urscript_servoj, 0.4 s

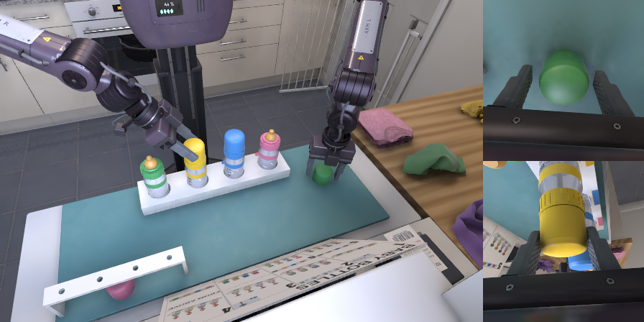R joints 101 59 -121 128 -31 -1 78, 399 -61 172, 16 60 -78, -97 25 0, 51. L joints 93 48 -124 91 -58 2 103, 483 292 40, 0 0 -100, 50 87 0, 70. Torso joints 774. Base. Camera 905 -137 670, -63 26 -73, 35 94 3
servoj([1.7701, 1.0262, -2.1166, 2.2334, -0.5484, -0.0177, 1.3530]) # right
rq_move(137) # right
servoj([1.6244, 0.8339, -2.1686, 1.5808, -1.0096, 0.0288, 1.7923]) # left
rq_move(92) # left
set_torso([0.774])
set_base([0.000, 0.000, 0.0000])

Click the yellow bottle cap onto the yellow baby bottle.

servoj([1.8166, 1.0115, -2.1366, 2.2487, -0.5669, -0.0185, 1.3900]) # right
rq_move(168) # right
servoj([1.6256, 0.8378, -2.1689, 1.5876, -1.0088, 0.0247, 1.7940]) # left
set_torso([0.775])
set_base([0.000, 0.000, 0.0004])
